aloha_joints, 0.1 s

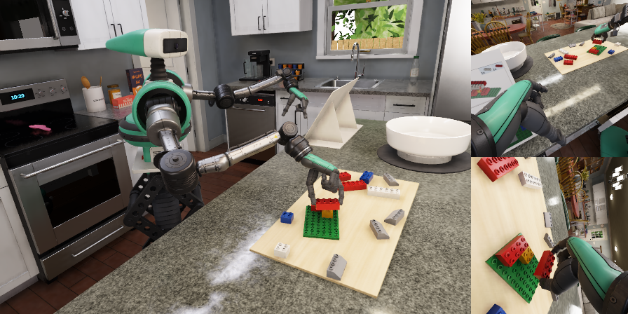R joints 7 68 2 106 27 -80 21, 459 -550 1000, -15 -48 -86, 95 -30 1, 36, tips 13 15 124, 13 86 125, 6 45 63, -10 43 56, -22 42 51. L joints 75 16 -32 44 82 -92 -24, 603 95 1082, -38 -31 -87, -62 79 -1, 72, tips 15 12 123, 16 -106 124, 6 -43 75, -10 -40 67, -21 -39 59. Torso joints 311. Base. Camera 90 -1308 1468, 15 92 -36, 98 -18 -7
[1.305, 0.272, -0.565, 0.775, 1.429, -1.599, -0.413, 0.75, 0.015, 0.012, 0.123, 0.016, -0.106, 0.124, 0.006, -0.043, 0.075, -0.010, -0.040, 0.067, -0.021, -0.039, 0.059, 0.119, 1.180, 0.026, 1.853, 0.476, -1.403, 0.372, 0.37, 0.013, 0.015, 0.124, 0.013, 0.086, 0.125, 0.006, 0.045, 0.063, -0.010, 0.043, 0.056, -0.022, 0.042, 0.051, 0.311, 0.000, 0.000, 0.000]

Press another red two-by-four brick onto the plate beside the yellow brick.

[1.305, 0.272, -0.565, 0.776, 1.429, -1.599, -0.413, 0.75, 0.015, 0.012, 0.123, 0.016, -0.106, 0.124, 0.006, -0.043, 0.075, -0.010, -0.040, 0.066, -0.022, -0.038, 0.060, 0.128, 1.156, 0.000, 1.847, 0.415, -1.472, 0.462, 0.22, 0.016, 0.057, 0.110, 0.020, 0.038, 0.112, 0.007, 0.045, 0.063, -0.010, 0.043, 0.056, -0.021, 0.042, 0.051, 0.311, 0.000, 0.000, 0.000]
